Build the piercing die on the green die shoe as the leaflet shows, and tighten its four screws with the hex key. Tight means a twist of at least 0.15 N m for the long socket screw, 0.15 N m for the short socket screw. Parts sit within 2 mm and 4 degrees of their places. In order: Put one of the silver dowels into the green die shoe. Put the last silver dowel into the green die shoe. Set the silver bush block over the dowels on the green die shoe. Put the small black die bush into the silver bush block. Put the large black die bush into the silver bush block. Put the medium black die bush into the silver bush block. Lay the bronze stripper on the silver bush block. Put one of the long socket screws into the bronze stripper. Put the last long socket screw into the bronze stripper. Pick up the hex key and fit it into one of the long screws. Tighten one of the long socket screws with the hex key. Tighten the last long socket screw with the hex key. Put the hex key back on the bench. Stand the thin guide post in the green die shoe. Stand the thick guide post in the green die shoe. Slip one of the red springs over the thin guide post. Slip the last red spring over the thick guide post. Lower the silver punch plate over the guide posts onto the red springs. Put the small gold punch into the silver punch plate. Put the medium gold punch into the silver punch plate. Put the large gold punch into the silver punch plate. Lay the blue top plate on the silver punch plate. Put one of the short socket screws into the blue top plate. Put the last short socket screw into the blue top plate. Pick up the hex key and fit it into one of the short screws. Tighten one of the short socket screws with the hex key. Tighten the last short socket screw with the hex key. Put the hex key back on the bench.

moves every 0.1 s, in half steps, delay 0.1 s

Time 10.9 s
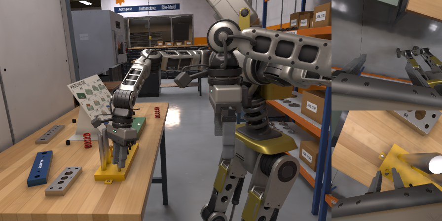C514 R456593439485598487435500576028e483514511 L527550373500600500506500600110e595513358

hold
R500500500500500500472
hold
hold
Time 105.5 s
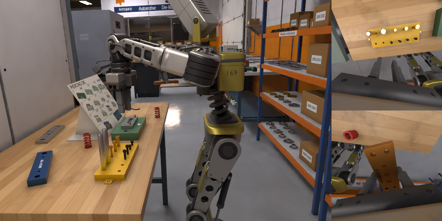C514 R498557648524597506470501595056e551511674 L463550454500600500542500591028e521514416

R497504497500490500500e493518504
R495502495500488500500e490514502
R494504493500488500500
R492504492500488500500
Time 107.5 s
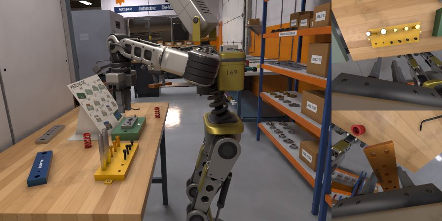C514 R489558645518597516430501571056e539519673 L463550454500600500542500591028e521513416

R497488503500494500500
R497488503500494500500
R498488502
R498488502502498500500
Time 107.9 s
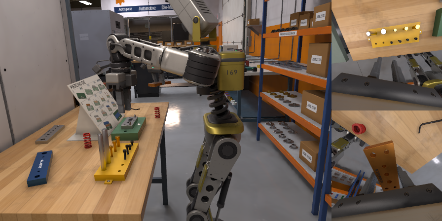C514 R488557646517597517427501568056e539519673 L463550454500600500542500591028e521513416

R498488502502498500500
R498490502500498500500
R500492500500498500500
Re514440499
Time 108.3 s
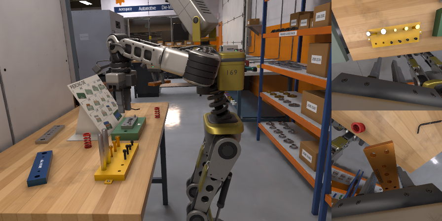C514 R488556646517597517426501567056e539518674 L463550454500600500542500591028e521513416

Re512440499
hold
hold
hold
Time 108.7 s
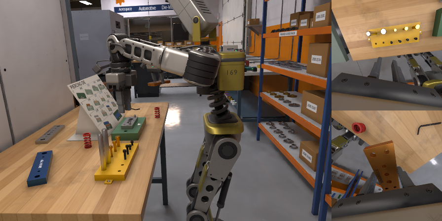C514 R487556646517597518425501566056e539514673 L463550454500600500542500591028e521513416

R497496484500498500500
R485500458500494502500
R471504433500488502500e444454486
R463510414500482500500e419450475
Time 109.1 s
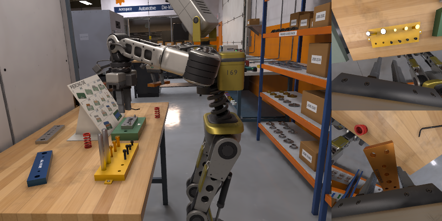C514 R486558640516597519423501564056e533506672 L463550454500600500542500591028e521514416

R458510405500480500500e406448463
R457512399500480500500e400454455
R457514397500480502500e400460444
R457514397498478502500e401470434
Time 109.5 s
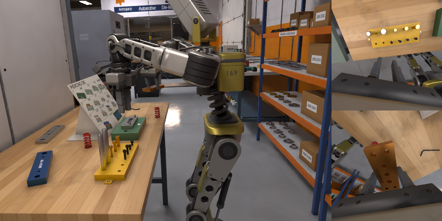C514 R477562620513597521415501552056e512496662 L463550454500600500542500591028e521514416

R455512397498478500500e406480427
R454512395500480500500e411486421
R456514395500480502500e417494414
R456514395498478502500e427500412
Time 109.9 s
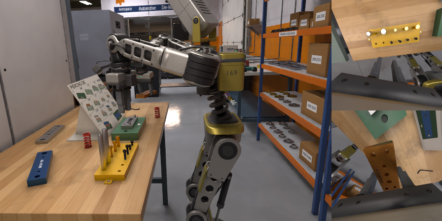C514 R467566598510597523408501538056e492493645 L463550454500600500542500591028e521514416

R456512395498478500500e435506408
R456512395498480500500e442512404
R456514395498480502500e450516403
R457514397498480502500e458520403
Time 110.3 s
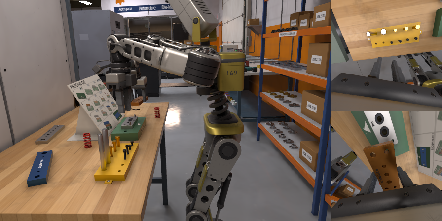C514 R458571577506597524403501524056e479496625 L463550454500600500542500591028e521514416

R458514405498480502500e468522409
R465518418498482502500e476526419
R478526446e486524446
R490528474498496500500e492522471
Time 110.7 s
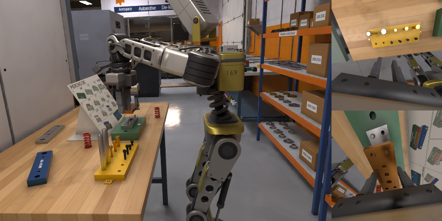C514 R450577558502597524401500510056e474502608 L463550454500600500542500591028e521514416

R494516493e496514491
Re499500496
hold
hold
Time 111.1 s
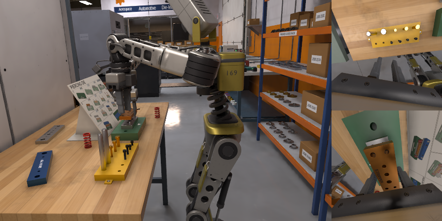C514 R449581556502597523400500510056e473503607 L463550454500600500542500591028e521514416

hold
hold
R502492498
R502490498
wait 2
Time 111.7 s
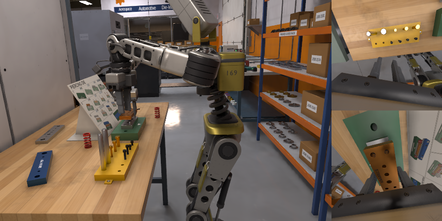C514 R449580556502597523400500510056e473503607 L463550454500600500542500591028e521514416

hold
R502502500502498500500
R503512497504496501500
R503514497504496501500
R502510498
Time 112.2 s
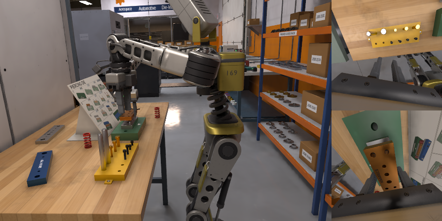C514 R450583556501597525400499508056e473505605 L463550454500600500542500591028e521514416

R500508500
R500512500
R500514500500500500500
hold
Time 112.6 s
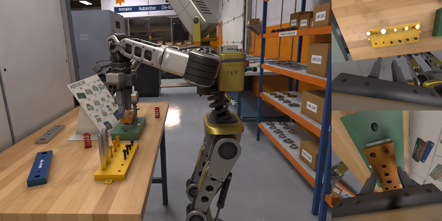C514 R450584556502597525400500507056e473505605 L463550454500600500542500591028e521514416

hold
hold
R500496500
R500478500
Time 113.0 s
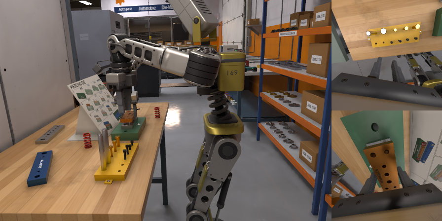C514 R450584556502597525400500507056e473505605 L463550454500600500542500591028e521514416

R500460502
R500450502498502502500
R500476500e503484503
R500506498e499500496
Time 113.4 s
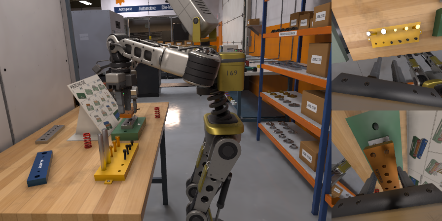C514 R449578556501597524400499508056e473502607 L463550454500600500542500591028e521514416

R502514498e499506494
Re500502498
hold
hold
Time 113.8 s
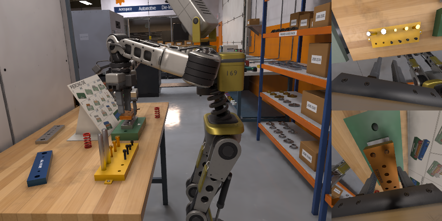C514 R450580556501597524400499508056e473503606 L463550454500600500542500591028e521514416

hold
hold
R502500500502500500500
R502508500
R502510498
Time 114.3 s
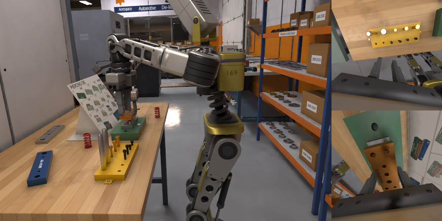C514 R450582556501597525400499508056e473504606 L463550454500600500542500591028e521514416

R502508498
R502506498
R502504498
hold
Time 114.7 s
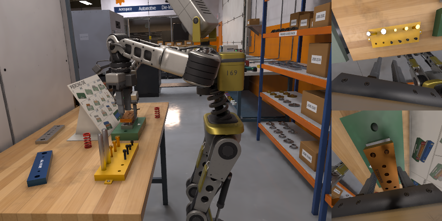C514 R450584556501597525400499508056e473505605 L463550454500600500542500591028e521514416

R500502500502500500500
hold
hold
R500486500
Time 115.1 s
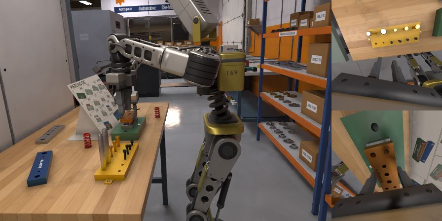C514 R450584556502597525400500508056e473506605 L463550454500600500542500591028e521514416

R500472500
R500458500500500502500e505474505
R500460500e505474505
R500484500498502500500e502488502
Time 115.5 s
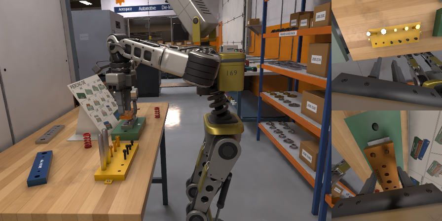C514 R450578556501597525400499508056e473502606 L463550454500600500542500591028e521514416

R500508500e500502498
R500510500
hold
hold
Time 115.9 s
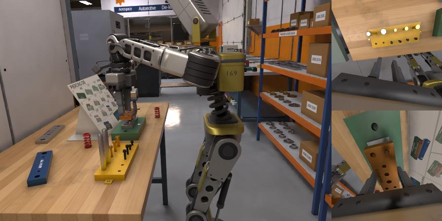C514 R450580556502597525400500509056e473503606 L463550454500600500542500591028e521514416

hold
R502502498502498502500
R502508498
R502510498502498500500
R500506500
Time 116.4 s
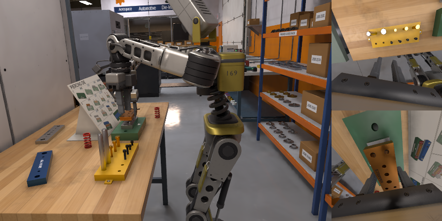C514 R450582556501597525400499508056e473504605 L463550454500600500542500591028e521514416

R502506500
R502504500
R502502500
R502502500500500502500
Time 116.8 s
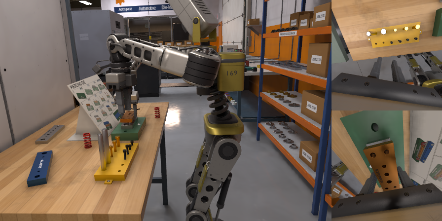C514 R450584556501597526400499507056e473505605 L463550454500600500542500591028e521514416

hold
hold
R500486500
R502472500
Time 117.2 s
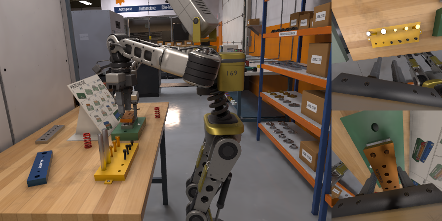C514 R450584556501597526400499507056e473505605 L463550454500600500542500591028e521514416

R500462498
R503466495
R501488496
R500510498
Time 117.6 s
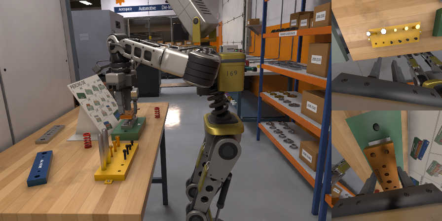C514 R450579555500597526400498507056e473502605 L463550454500600500542500591028e521514416

R500512500
hold
R502492498500498500500
hold
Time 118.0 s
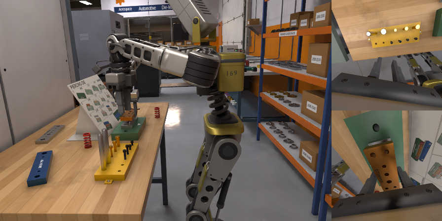C514 R450581555501597526400499507056e473504605 L463550454500600500542500591028e521514416

hold
R500502500
R500510500502502500500
R500512500e498504492
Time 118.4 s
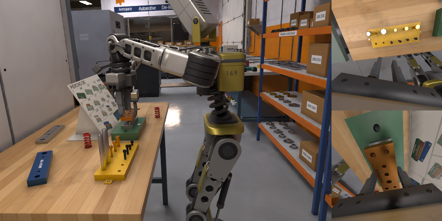C514 R450582555501597526400499507056e473505605 L463550454500600500542500591028e521514416

R500510500e499502494
R500512500e499504496
R502512500e499506496
R502504500e500502498
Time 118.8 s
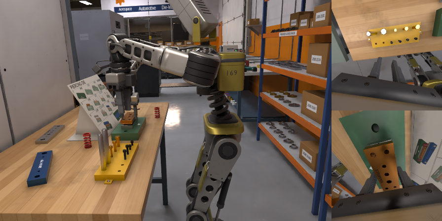C514 R450587555501597526400499507056e472506604 L463550454500600500542500591028e521514416

hold
hold
hold
R500502500500500500510 L500504500500508500500
R500498500 L500510502500516500500
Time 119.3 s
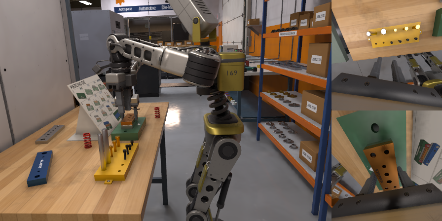C514 R450587555501597526400499507056e472507604 L463550454500600500543500590028e521514416

R500482500 L499516504500524500500
R503462503 L497520505500530500500
R509450521498508502500 L497520505500534500500
R514446544497516503500 L497522505500536500500
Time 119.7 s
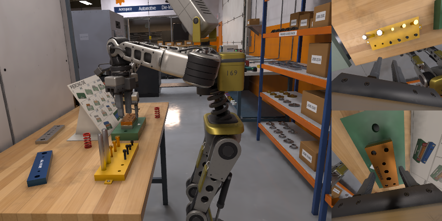C514 R451582556501597526400499508066e473503607 L462554455500600500559500581028e521514416

R521454569495526503500e524458579 L495522507500536500500
R528466588495534503500 L495522507500536500500
R529472596495536505500 L497524505500536500500
R531472595493538506500 L497524505500536502500
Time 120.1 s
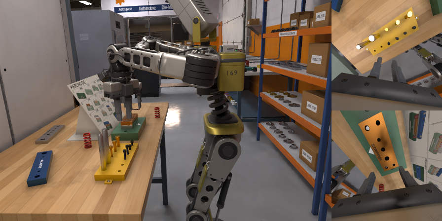C514 R455572572503598522404496528066e480495627 L461559456501600500579500561028e520515416

R531472594493538504500 L497522505500536500500
R529472596495538503500e568486594 L497522505500536500500
R529470596495538503500e577486589 L495522505500536500500
R529470594495536503500 L495524507500536500500
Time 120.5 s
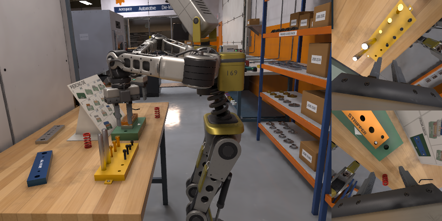C514 R462566592504599515416495554066e495493648 L461564457500600500593500538028e519516416

R529472596495536503500 L497522507500536500500
R529472596495536505500 L497524505500536502500
R529470594493538506500 L497524505500536502500
R529470594495538503500 L497522505500536500500
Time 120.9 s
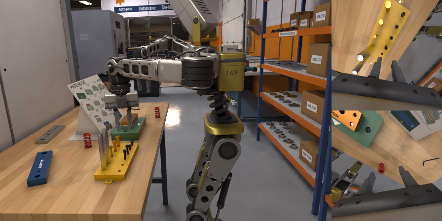C514 R468560613503600509434495575066e515497664 L460569458500600500599500511028e519516416

R527472596495536503500 L495522505500536500500
R527472596495536505500 L495522505500536500500
R526472589495534505500 L497524505500536500500
R522474579497530503500 L497524505500536500500
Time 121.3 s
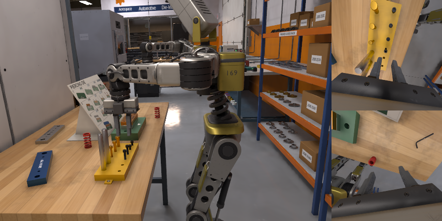C514 R475554633501600503458498591066e535507672 L459574459500600500599500484028e517517417

R516480564497524503500 L495524505500536500500
R512486546498518502500 L495522507500536500500
R507492523500510500500 L497520505500534502500
R502498508 L498520502500530502500
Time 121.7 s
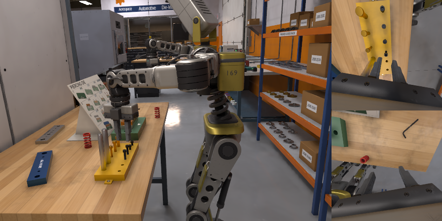C514 R478550645499600500473500596066e543512674 L458579461500600500591500458028e515518417

L498516502500522500500
L498510502500516500500
L498504502
L500502502500502500500
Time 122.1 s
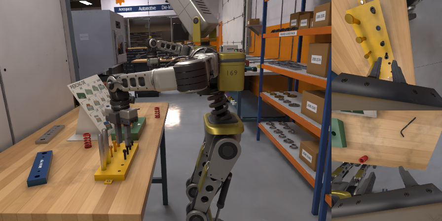C514 R478550646500600500473500596066e543512674 L458582461500600500583500444028e515518417

L500500500
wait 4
R498500500
hold
hold
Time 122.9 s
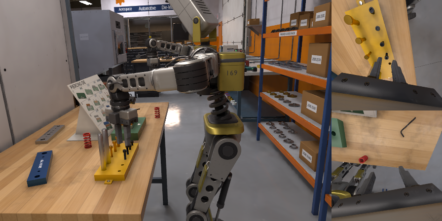C514 R478550646500600500473500596066e542511674 L458582461500600500583500444028e515518417

hold
L500514500
L500528500
L500534500e492500502
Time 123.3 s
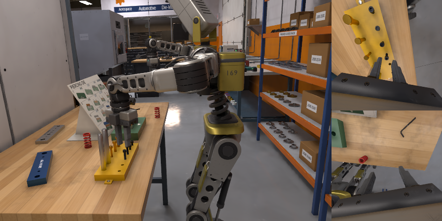C514 R478550646500600500473500596066e542511674 L458585461500600500583500444028e514519418

L500530500e494500501
L500518500e496500501
hold
hold
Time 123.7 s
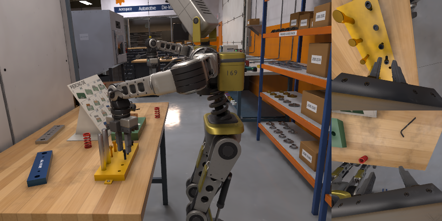C514 R478550646500600500473500596066e542511674 L458589461500600500583500444028e513518418

L500500500500500500472
hold
hold
hold
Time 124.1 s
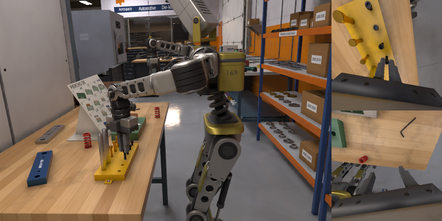C514 R478550646500600500473500596066e542511674 L458589461500600500583500444012e513518418

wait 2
L500480500
L500460500
L499442506
L498432519
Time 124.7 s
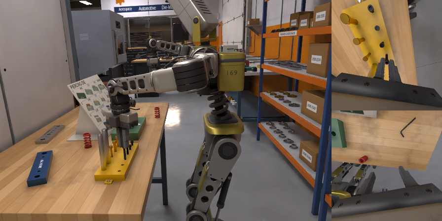C514 R478550645500600500473499596066e542511674 L458582462500600500583500444012e514517418

L493434544
L489446572
L486464593e424484535
L484480604e417482543
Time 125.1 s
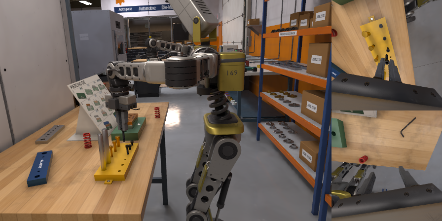C514 R478550645500600501473499596066e542511674 L456570476500600500583500444012e504515422

L483490606
L483492606
L484492604
L484492606
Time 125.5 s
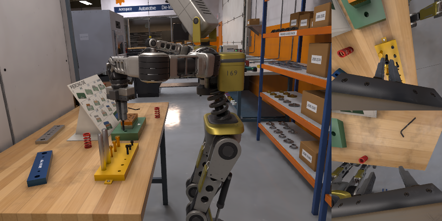C514 R478550646500600501473499596066e542512674 L452568498500600500583500444012e486512435

L484492606e431490579
L484490606e439486583
L482490604e446488588
L484492604e451492595
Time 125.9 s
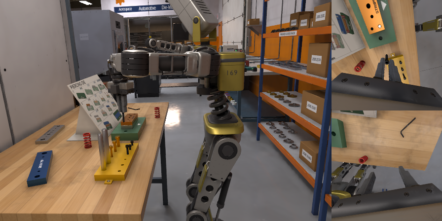C514 R478550646500600501473499596066e542511674 L449566521500600500583500444012e472510453

L485496598500500502500
L488502583
L491518553
L495530524
